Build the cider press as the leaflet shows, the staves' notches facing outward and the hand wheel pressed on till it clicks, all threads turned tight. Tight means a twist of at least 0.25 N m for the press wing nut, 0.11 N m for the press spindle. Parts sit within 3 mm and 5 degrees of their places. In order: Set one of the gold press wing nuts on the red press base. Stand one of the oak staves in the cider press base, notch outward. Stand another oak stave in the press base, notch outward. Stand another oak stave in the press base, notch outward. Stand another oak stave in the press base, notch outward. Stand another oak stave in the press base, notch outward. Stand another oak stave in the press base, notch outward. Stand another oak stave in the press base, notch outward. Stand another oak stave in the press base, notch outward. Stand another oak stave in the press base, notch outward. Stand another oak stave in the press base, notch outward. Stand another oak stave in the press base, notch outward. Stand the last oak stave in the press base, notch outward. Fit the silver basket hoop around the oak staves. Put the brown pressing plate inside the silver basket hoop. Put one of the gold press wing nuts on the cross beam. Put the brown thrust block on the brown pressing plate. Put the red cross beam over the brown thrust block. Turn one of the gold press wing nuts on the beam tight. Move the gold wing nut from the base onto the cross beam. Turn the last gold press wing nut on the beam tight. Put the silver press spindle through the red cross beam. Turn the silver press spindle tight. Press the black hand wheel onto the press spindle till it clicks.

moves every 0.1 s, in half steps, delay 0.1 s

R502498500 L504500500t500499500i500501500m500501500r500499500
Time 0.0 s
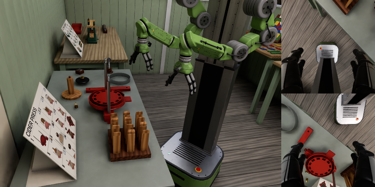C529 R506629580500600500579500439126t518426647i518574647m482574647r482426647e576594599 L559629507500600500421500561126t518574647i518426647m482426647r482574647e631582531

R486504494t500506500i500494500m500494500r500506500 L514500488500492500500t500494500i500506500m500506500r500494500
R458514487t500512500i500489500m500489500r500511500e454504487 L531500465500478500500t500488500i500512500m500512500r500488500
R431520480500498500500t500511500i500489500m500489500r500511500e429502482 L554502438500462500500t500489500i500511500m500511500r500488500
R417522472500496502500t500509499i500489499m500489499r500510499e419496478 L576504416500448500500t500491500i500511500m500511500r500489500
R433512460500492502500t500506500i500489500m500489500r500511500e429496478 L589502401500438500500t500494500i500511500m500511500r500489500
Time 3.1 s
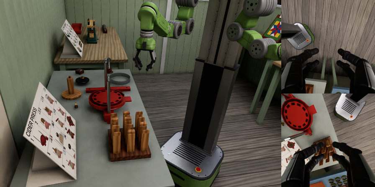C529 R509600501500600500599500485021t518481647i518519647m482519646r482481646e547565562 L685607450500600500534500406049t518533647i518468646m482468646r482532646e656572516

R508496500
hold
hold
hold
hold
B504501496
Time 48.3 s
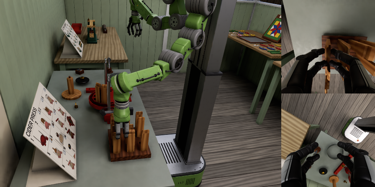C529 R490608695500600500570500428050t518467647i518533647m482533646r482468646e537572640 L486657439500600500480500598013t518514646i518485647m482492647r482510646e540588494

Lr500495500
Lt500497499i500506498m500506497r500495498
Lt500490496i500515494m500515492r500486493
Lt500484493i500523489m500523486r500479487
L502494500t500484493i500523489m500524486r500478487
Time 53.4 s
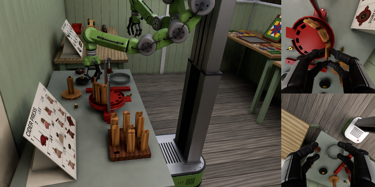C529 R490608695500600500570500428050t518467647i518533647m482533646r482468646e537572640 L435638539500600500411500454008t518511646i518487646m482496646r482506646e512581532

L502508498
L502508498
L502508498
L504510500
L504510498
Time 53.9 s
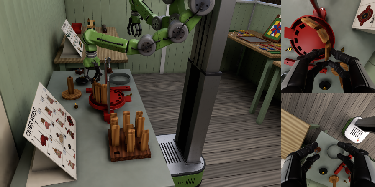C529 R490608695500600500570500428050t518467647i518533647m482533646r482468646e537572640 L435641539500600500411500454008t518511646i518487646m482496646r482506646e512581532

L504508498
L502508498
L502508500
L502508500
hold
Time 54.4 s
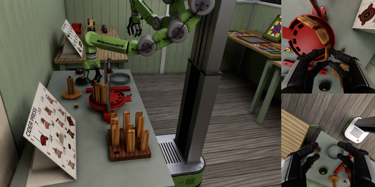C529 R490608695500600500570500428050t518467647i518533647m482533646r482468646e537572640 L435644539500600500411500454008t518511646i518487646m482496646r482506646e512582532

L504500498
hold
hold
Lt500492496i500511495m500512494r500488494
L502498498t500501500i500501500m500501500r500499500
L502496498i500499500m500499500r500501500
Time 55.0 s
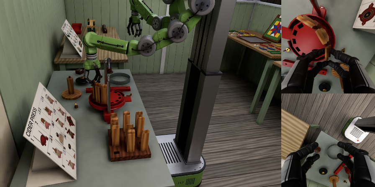C529 R490608695500600500570500428050t518467647i518533647m482533646r482468646e537572640 L435644539500600500411500454009t518512646i518487646m482495646r482506646e512582532

Lt500501500i500499500m500499500r500501500
L504496498t500501500i500498500m500498500r500502500
L504490500t500502500i500498500m500498500
L502468500t500507500i500494500m500490500r500510500
L502444498t500505500m500489500
L502440494500502500500i500497500r500508500
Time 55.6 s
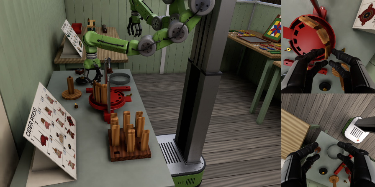C529 R490608695500600500570500428050t518467647i518533647m482533646r482468646e537572640 L435642539500600500411500454018t518516646i518483646m482490646r482511646e512581532

L504450486500506500500i500501500
L505470456500522500500m500498500
L506486420500540500500r500501500
L515502386500558498500
L528510365500570500500
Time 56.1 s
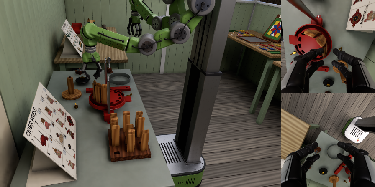C529 R490608695500600500570500428050t518467647i518533647m482533646r482468646e537572640 L436631531500600500405500468022t518519646i518481646m482482646r482518646e513579528

L542514359500576500500
L554516362500578500500
L564518368498578500500
L572518374498576500500
L580520380498576500500
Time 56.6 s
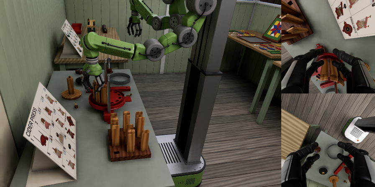C529 R490608695500600500570500428050t518467647i518533647m482533646r482468646e537572640 L446635496500600501405500532022t518519646i518481646m482481646r482519646e521582514

L589520383500574500500
L595522387500574500500
L597520393498572500500
L595522401498570500500
L589520409498564498500
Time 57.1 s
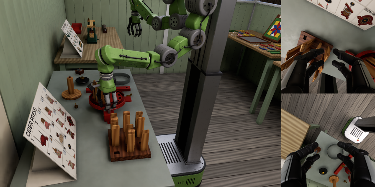C529 R490608695500600500570500428050t518467647i518533647m482533646r482468646e537572640 L468641467499600501444499583022t518519646i518481646m482481646r482519646e535586505

L570524432500548498500
L547528455498532498500
L525540477498516500500
L510550494
L502550500500502500500
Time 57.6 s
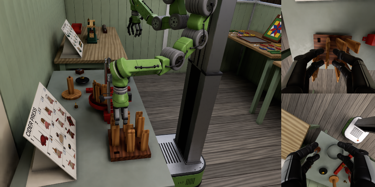C529 R490608695500600500570500428050t518467647i518533647m482533646r482468646e537572640 L484649451500600500479500598022t518519646i518481646m482481646r482519646e543589501

L500542502
L500524500
hold
hold
hold
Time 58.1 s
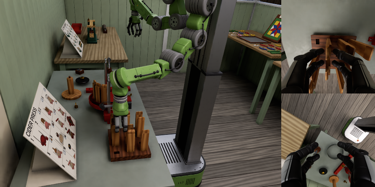C529 R490608695500600500570500428050t518467647i518533647m482533646r482468646e537572640 L484657451500600501480500598022t518519646i518481646m482481646r482519646e542590501

hold
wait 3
L502500502
hold
hold
hold
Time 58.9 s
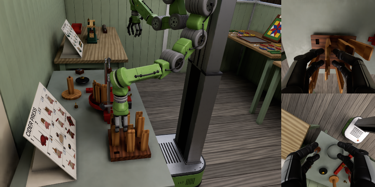C529 R490608695500600500570500428050t518467647i518533647m482533646r482468646e537572640 L484657451500600500480500598022t518519646i518481646m482481646r482519646e542590501

Lt500496500i500504500m500505500r500495500
hold
Lt500496500i500504500m500505500
Lt500496500i500504500m500505500r500495500
Lt500496500i500504500m500505500r500495500
Lt500495500i500504500m500505500r500495500
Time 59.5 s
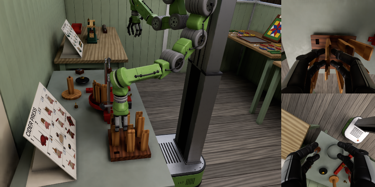C529 R490608695500600500570500428050t518467647i518533647m482533646r482468646e537572640 L484657451500600500480500598012t518514647i518486646m482488647r482513647e542590501

Lt500501500i500499500m500505500r500495500
Lm500505500r500495500
Lm500505500r500495500
Lt500494498i500507497m500505497r500495497
Lt500487495i500517493m500513492r500487492
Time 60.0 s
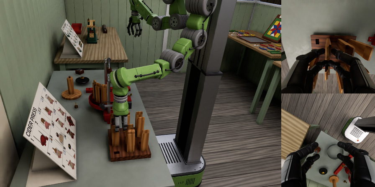C529 R490608695500600500570500428050t518467647i518533647m482533646r482468646e537572640 L484657451500600500480500598013t518515647i518485647m482493647r482507647e542590501

Lt500482492i500524489m500521487r500479487
L502484500t500483492i500525488m500522487r500478487
L502462500m500521488r500479488
L498448500500498500500
L490450500500496500500
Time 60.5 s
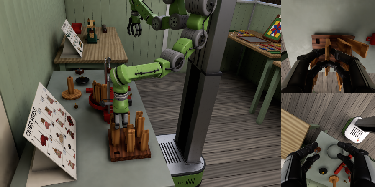C529 R490608695500600500570500428050t518467647i518533647m482533646r482468646e537572640 L484653451500600500480500598008t518512646i518488646m482495645r482505645e543589501

L466460507500488500500
L431466520500478500500
L403470543500466498500
L394472573500460500500
L403472599500458500500
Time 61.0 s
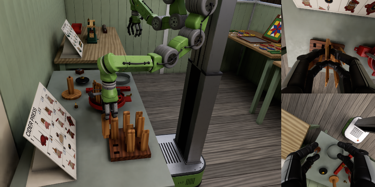C529 R490608695500600500570500428050t518467647i518533647m482533646r482468646e537572640 L468643457501600500461500592008t518512646i518488646m482495645r482505645e534584500

L415472615500458502500
L426472624500460502500
L432474628500462502500
L436476630500462502500
L438478630500462502500
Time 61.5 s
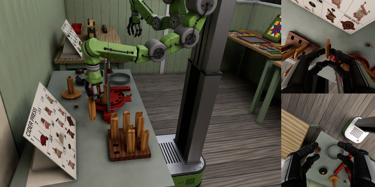C529 R490608695500600500570500428050t518467647i518533647m482533646r482468646e537572640 L447637488500600499432501573006t518511646i518489645m482495645r482505645e522581509

L442480632502462500500i500519490
L444480634502462500500
L450482636502462502500
L456486639500460502500
L468494635500458502500
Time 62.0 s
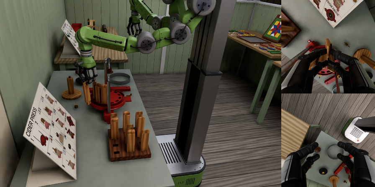C529 R490608695500600500570500428050t518467647i518533647m482533646r482468646e537572640 L432633522500600500411501546002t518509645i518491645m482495645r482505645e510575523

L480502627500458502500
L501510604502460502500
L524518577502462502500
L539522545502470502500
L541518519502478500500
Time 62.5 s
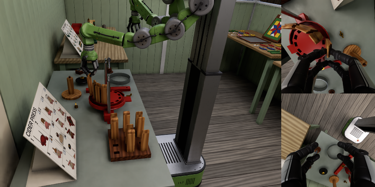C529 R490608695500600500570500428050t518467647i518533647m482533646r482468646e537572640 L431636550500600499401500513002t518509645i518491645m482495645r482505645e507573537

L528508503502488500500
L516506500
hold
L502504498500500498500
hold
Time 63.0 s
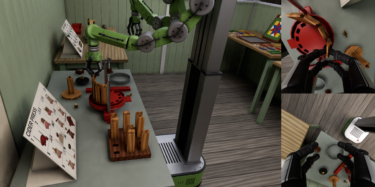C529 R490608695500600500570500428050t518467647i518533647m482533646r482468646e537572640 L435637551499600500400499505002t518509645i518490645m482495645r482505645e512578537

hold
hold
hold
L506500496
L504496498
L502492498
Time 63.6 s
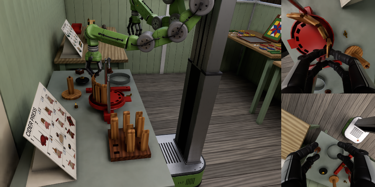C529 R490608695500600500570500428050t518467647i518533647m482533646r482468646e537572640 L435637551500600500400500505002t518509645i518490645m482495645r482505645e512578537

L502488498
hold
hold
hold
hold
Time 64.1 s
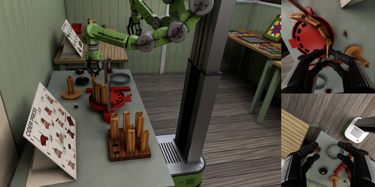C529 R490608695500600500570500428050t518467647i518533647m482533646r482468646e537572640 L436635551500600500400500505002t518509645i518490645m482495645r482505645e511578537

hold
L502498498
hold
L504496496
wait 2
L502498498
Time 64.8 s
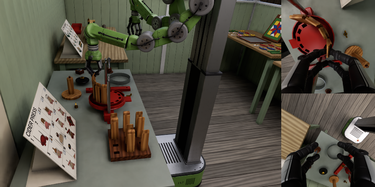C529 R490608695500600500570500428050t518467647i518533647m482533646r482468646e537572640 L436635551500600500400500505002t518509645i518490645m482495645r482505645e512578537

hold
hold
L506500496500500504500
L510502494500502506500
L514504494502502508500
L512504496
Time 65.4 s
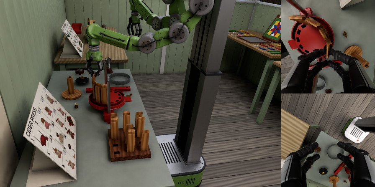C529 R490608695500600500570500428050t518467647i518533647m482533646r482468646e537572640 L436636550498600500400498506002t518509645i518490645m482495645r482505645e513580537

L508506496
L502506498
L500508498
L502512500
L506516498500500500500
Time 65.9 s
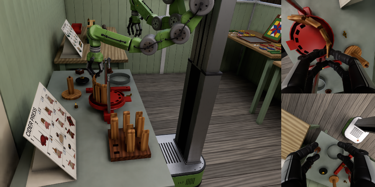C529 R490608695500600500570500428050t518467647i518533647m482533646r482468646e537572640 L437637550496600501400495506002t518509645i518490645m482495645r482505645e515582536

L506498498
hold
hold
hold
hold
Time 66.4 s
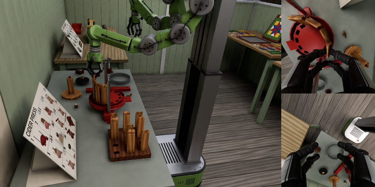C529 R490608695500600500570500428050t518467647i518533647m482533646r482468646e537572640 L437637550496600501400496506002t518509645i518490645m482495645r482505645e515582536

hold
L504492500
L502486498
L498482498
L498482498
